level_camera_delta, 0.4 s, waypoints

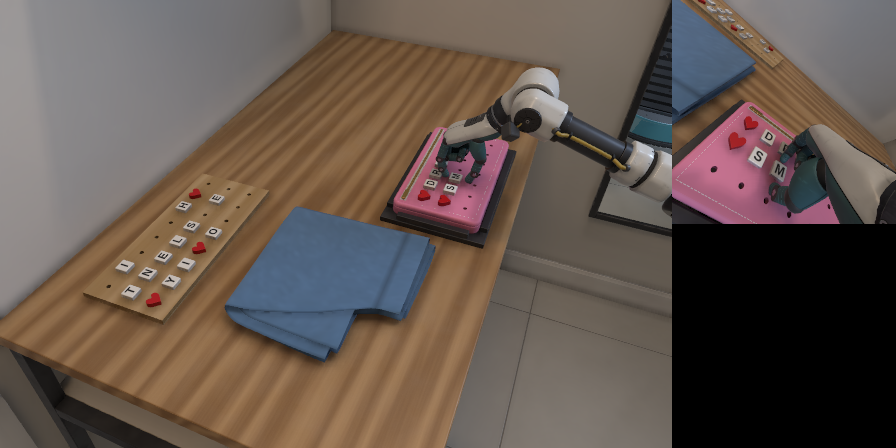R 243 652 914, -1 100 1, -92 -2 40, 20, tips 15 21 124, 16 68 125, 6 44 68, -10 41 62, -22 40 55. Base. Camera 710, 0 65 76, 100 0 0

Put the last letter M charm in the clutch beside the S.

R499490500500500500499t500501500i499504500m500500504r500500503l500500503 B500500500
